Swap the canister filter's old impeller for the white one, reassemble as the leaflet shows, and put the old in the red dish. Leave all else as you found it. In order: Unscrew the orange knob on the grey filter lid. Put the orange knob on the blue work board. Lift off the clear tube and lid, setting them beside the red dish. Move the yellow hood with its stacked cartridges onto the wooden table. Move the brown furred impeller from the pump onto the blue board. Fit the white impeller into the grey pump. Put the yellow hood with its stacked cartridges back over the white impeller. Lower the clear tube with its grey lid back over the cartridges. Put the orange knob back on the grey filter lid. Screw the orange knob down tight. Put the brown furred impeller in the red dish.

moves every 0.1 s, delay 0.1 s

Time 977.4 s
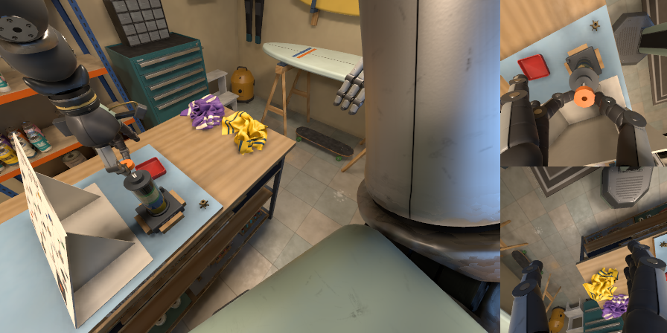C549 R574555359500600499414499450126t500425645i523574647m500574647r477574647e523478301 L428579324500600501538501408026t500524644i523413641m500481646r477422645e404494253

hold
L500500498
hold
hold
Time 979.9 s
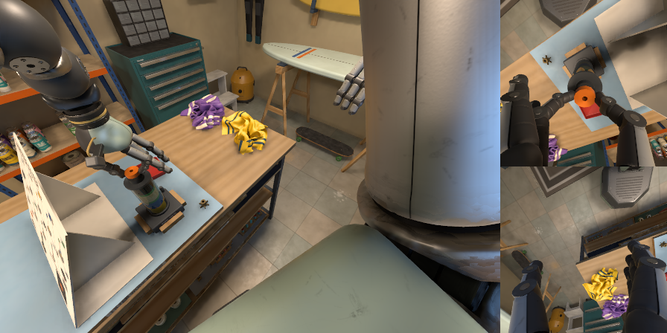C549 R574555359500600499414499450126t500425645i523574647m500574647r477574647e523478301 L428586325500600501401500483026t500524645i523413641m500481646r477422645e412488251

L500500500500558500500
L499500500500557500500e505498501
L499500500501557501500e501500501
L499500499501556501500e499502502
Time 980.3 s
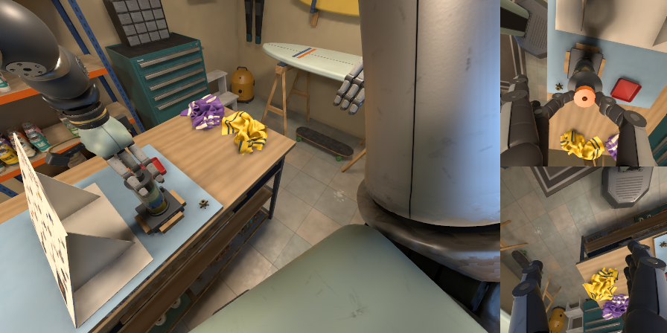C549 R574555359500600499414499450126t500425645i523574647m500574647r477574647e522478301 L428586325501600501423500564026t500524644i523413641m500481646r477422645e416485250

L500500499500556501500e500502502
L500500500500557501500e502501502
L500500500501557501500e501501502
L500500500501556501500e499501502
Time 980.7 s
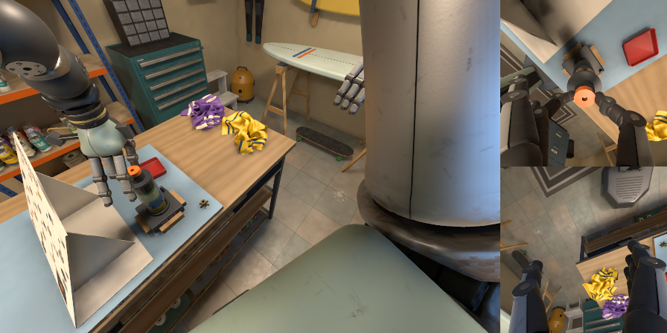C549 R574555359500600499414499450126t500425645i523574647m500574647r477574647e523478301 L428586325500600501496499600026t500524644i523413641m500481646r477422645e416485250

L501500499500556501500e501500502
L501500500500557500500e500501502
L501500500500557500500e499502502
L501500499501556500500e500501501
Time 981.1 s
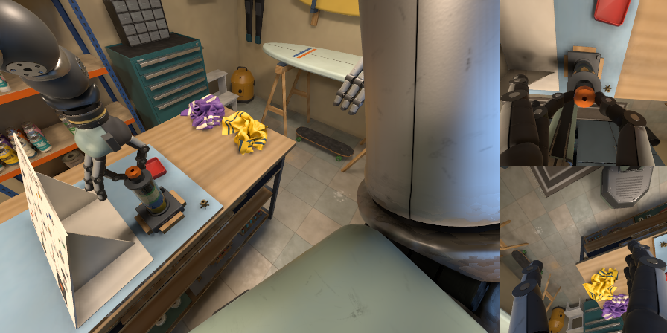C549 R574555359500600499414499450126t500425645i523574647m500574647r477574647e523478301 L427586325500600501572499569026t500524644i523413641m500481646r477422645e416485250

L502500499501556501500e499502501
L502499499500557501500e496504503
L502500499500557500500
L501500499500558500500
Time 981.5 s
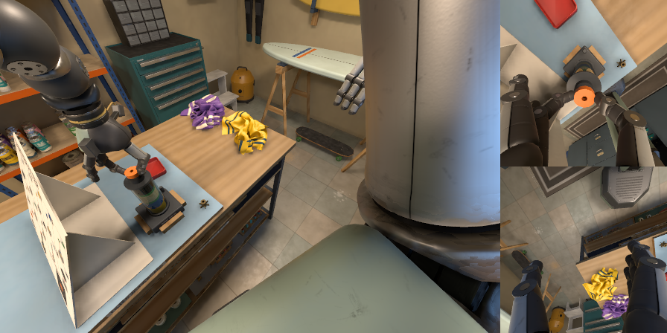C549 R574555359500600499414499450126t500425645i523574647m500574647r477574647e523478301 L427586325499600501600501503026t500524644i523413641m500481646r477422645e416485250

L502499499500550500500
L502499499500527500500
hold
hold
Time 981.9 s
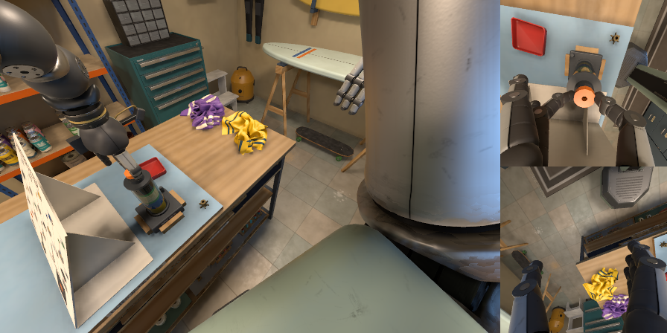C549 R574555359500600499414499450126t500425645i523574647m500574647r477574647e523478301 L427586325500600501580501440026t500524644i523413641m500481646r477422645e420483249

hold
Lt500490497m500517494
L501499499500498500500t500498499m500503499
L501499499500495500500t500501500m500499500
